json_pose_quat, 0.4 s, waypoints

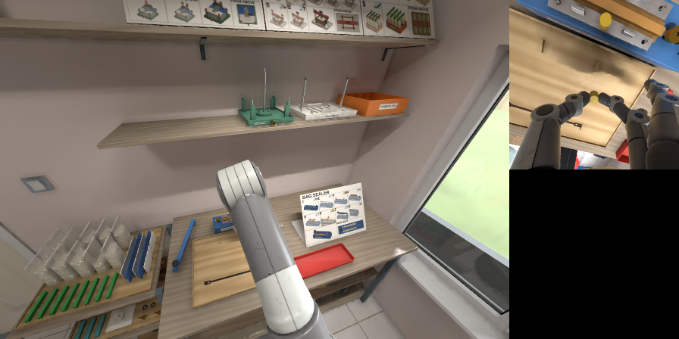R 633 -2 109, 0 0 -100, 30 -95 0, 12, tips 0 -19 175, 30 95 177, 0 16 177, -30 94 176. Base. Camera 25 131 886, 81 -25 -53, -29 -96 0
{"arm": {"position": [0.633, -0.002, 0.109], "rotation": [0.001, -0.988, -0.152, -0.002], "gripper": 0.012, "thumb": [0.000, -0.019, 0.175], "index": [0.030, 0.095, 0.177], "middle": [0.000, 0.016, 0.177], "ring": [-0.030, 0.094, 0.176]}, "base": [0.000, 0.000, 0.000]}

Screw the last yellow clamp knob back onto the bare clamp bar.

{"arm": {"position": [0.705, 0.009, 0.148], "rotation": [-0.009, -0.988, -0.152, -0.004], "gripper": 0.000, "thumb": [0.000, -0.006, 0.170], "middle": [0.000, -0.005, 0.168], "ring": [-0.030, 0.095, 0.176]}}
